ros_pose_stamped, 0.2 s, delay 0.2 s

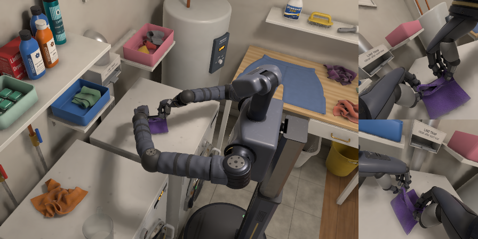R 517 -212 956, 15 25 -96, 85 -52 0, 4, tips 16 39 122, 21 59 124, 4 59 124, -13 55 122, -27 58 109. L 590 -170 956, -1 -34 -94, -44 84 -30, 3, tips 15 -40 123, 21 -57 125, 4 -58 125, -13 -53 121, -28 -55 110. Base. Camera 97 990 2224, 18 -68 -71, -95 -32 6
right_pose: {position: {x: 0.5172, y: -0.2124, z: 0.9562}, orientation: {x: -0.863, y: -0.484, z: -0.128, w: 0.071}}
right_gripper: {position: 0.0044}
right_thumb: {thumb_x: 0.0160, thumb_y: 0.0393, thumb_z: 0.1223}
right_index: {index_x: 0.0206, index_y: 0.0586, index_z: 0.1242}
right_middle: {middle_x: 0.0042, middle_y: 0.0589, middle_z: 0.1243}
right_ring: {ring_x: -0.0127, ring_y: 0.0555, ring_z: 0.1219}
right_little: {little_x: -0.0274, little_y: 0.0576, little_z: 0.1095}
left_pose: {position: {x: 0.5901, y: -0.1705, z: 0.9557}, orientation: {x: 0.223, y: -0.959, z: 0.168, w: 0.045}}
left_gripper: {position: 0.0034}
left_thumb: {thumb_x: 0.0153, thumb_y: -0.0396, thumb_z: 0.1230}
left_index: {index_x: 0.0208, index_y: -0.0575, index_z: 0.1251}
left_middle: {middle_x: 0.0038, middle_y: -0.0584, middle_z: 0.1250}
left_ring: {ring_x: -0.0127, ring_y: -0.0531, ring_z: 0.1212}
left_little: {little_x: -0.0277, little_y: -0.0553, little_z: 0.1096}
base: {forward: 0.0000, left: 0.0000, turn_left: 0.000}

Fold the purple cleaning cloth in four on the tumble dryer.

right_pose: {position: {x: 0.5420, y: -0.2523, z: 0.9216}, orientation: {x: -0.874, y: -0.463, z: -0.121, w: 0.089}}
right_gripper: {position: 0.0000}
right_thumb: {thumb_x: 0.0163, thumb_y: 0.0419, thumb_z: 0.1214}
right_index: {index_x: 0.0203, index_y: 0.0563, index_z: 0.1236}
right_middle: {middle_x: 0.0042, middle_y: 0.0586, middle_z: 0.1243}
right_ring: {ring_x: -0.0127, ring_y: 0.0554, ring_z: 0.1220}
left_pose: {position: {x: 0.6174, y: -0.2102, z: 0.9217}, orientation: {x: 0.246, y: -0.954, z: 0.169, w: 0.026}}
left_gripper: {position: 0.0000}
left_thumb: {thumb_x: 0.0158, thumb_y: -0.0453, thumb_z: 0.1211}
left_index: {index_x: 0.0210, index_y: -0.0530, index_z: 0.1240}
left_middle: {middle_x: 0.0040, middle_y: -0.0557, middle_z: 0.1240}
left_ring: {ring_x: -0.0127, ring_y: -0.0530, ring_z: 0.1213}
